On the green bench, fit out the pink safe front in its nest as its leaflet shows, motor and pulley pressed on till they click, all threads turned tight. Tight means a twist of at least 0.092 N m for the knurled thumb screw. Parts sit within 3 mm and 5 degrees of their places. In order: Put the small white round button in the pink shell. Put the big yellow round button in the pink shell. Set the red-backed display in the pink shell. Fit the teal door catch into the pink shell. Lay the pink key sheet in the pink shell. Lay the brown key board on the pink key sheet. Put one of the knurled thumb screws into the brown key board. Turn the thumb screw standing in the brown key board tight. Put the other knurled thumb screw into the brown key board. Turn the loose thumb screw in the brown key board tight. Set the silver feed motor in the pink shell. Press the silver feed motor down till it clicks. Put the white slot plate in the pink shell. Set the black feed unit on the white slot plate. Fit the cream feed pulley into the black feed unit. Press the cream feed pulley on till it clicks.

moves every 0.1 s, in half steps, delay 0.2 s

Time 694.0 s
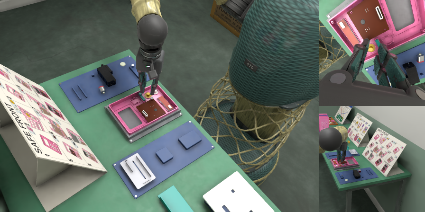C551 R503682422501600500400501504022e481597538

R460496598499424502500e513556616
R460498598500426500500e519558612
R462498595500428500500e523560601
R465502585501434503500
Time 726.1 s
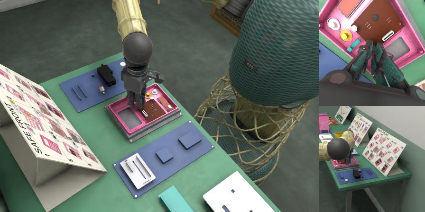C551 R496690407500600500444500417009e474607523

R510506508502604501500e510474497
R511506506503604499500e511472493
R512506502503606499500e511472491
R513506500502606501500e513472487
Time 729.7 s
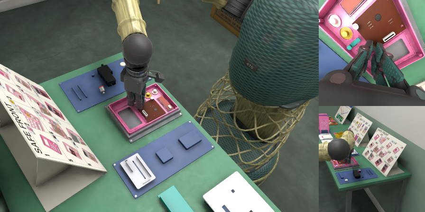C551 R496691406500600500462501408009e473609523

R503504503500538500500
R503504503500536500500
R503504503500536500500
R503504503500536500500e503496499
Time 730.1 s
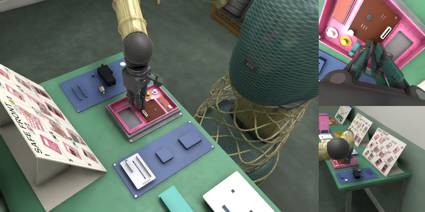C551 R496691407501600500438500422009e474607523

R504504501502530501500
R502504501502520501500
R502504501500514500500
R502504501500512500500
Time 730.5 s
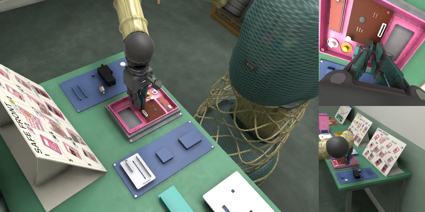C551 R497691408500600500423500437009e475605523

R500500500500496500500
hold
hold
hold
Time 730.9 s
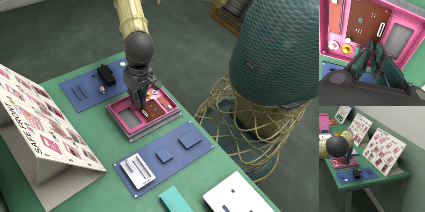C551 R497691408500600500422500437009e475605524

hold
R502502501502514501500
R502504501502532501500e501496496
R504506501503538499500
R504506501501538498500
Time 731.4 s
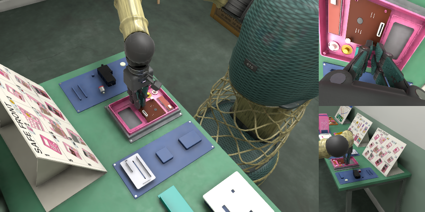C551 R497691408500600500416500446009e475604523

R502506501500528500500
R502506501502520501500
R502506501502516501500
R502506501500514500500
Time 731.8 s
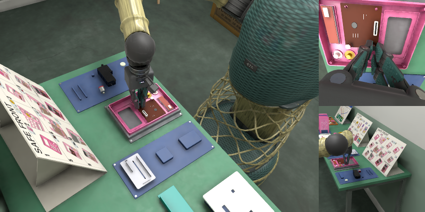C551 R498691408500600501406500466009e476602523

R502506501500514500500e498504499
R502506501500514500500
R502506501502514501500
R502504501502514501500
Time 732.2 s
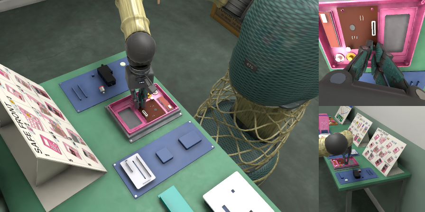C551 R498691408500600500403500474009e476602523

R502504501503514499500
R502504501501512498500
R502504501500512500500
R502504501500516500500
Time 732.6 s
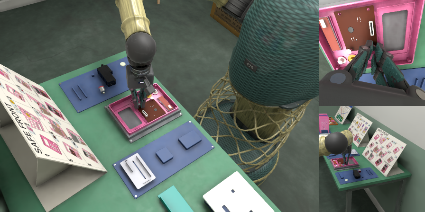C551 R498691408500600500401500483009e477601523

R503504499502524501500e499500496
R504504499502532501500
R503504499500522500500
R502504501500508500500
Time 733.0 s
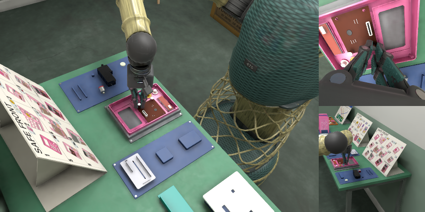C551 R499691408500600500400500502009e477600522

hold
hold
hold
R500502500500500500510
R500502500500500500507
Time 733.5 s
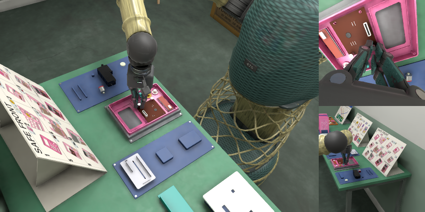C551 R499691408500600500400500503009e477600522

hold
hold
R503496499
R502486501
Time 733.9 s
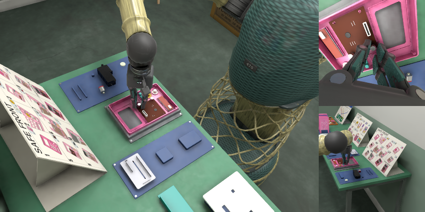C551 R499691408500600500400500503016e477600522

R500474500500498500500
R490462505500482500500
R476458509500460500522e501504523
R461472516500438500500e494522530
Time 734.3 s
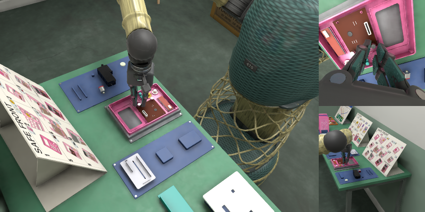C551 R498686409500600500400500498016e478598524

R449490521500420500500e488534534
R446498524500410500500e488536534
R444498523500408500500e490534535
R446500524500408500500e492534529
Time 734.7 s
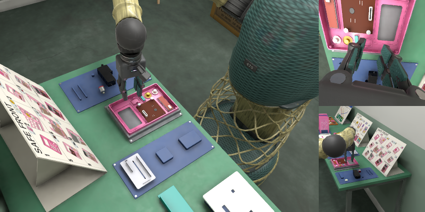C551 R488682413500600500416500445038e476604531

R446500522500408500500e493532527
R446500522499410502500e494530525
R446500522499410502500e494530523
R446500524500410500500e495528520
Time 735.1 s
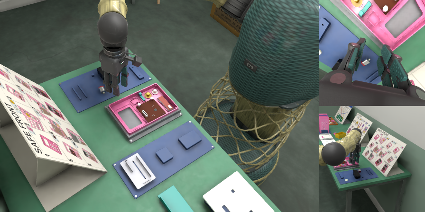C551 R475682417500600500470500405038e474611538

R444502521500408500500e497524520
R454508518499422502500e497522516
R470520513499446502500e495524509
R485522506502472501500e497512503
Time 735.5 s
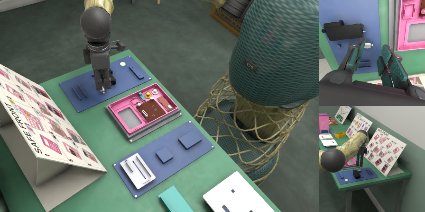C551 R464683422500600500534500406038e473617542

R495512503502490501500e498506499
Re499502502
R503498499
hold
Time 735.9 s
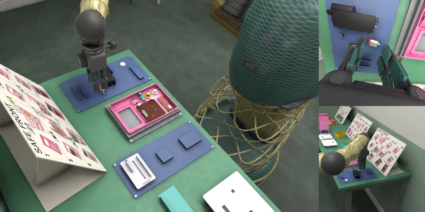C551 R462686423500600501546501411038e473619543

hold
R502518501498500499497
R501534503
R499538502
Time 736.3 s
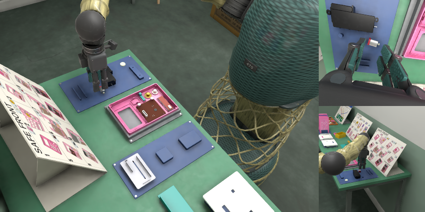C551 R462687423500600500546500411038e473620543

R500528500
R503514499
hold
hold
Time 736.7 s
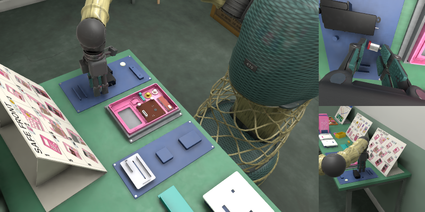C551 R462694423501600500546500411035e472621543

R500500500500500500493
hold
hold
hold
R500498500500500500490
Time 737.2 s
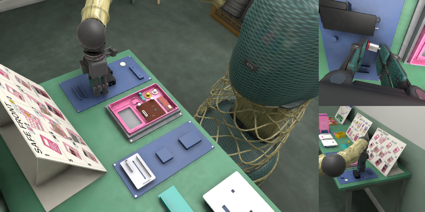C551 R462694423501600500546500411030e472621543

hold
hold
R503500499
R503500499500500500493
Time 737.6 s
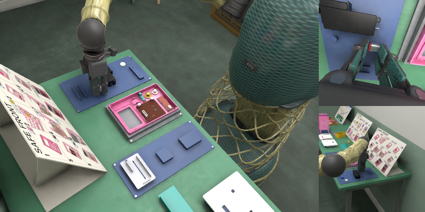C551 R462694423501600500546500411025e472621543

R501500498500500500504
R500500500
hold
hold
hold
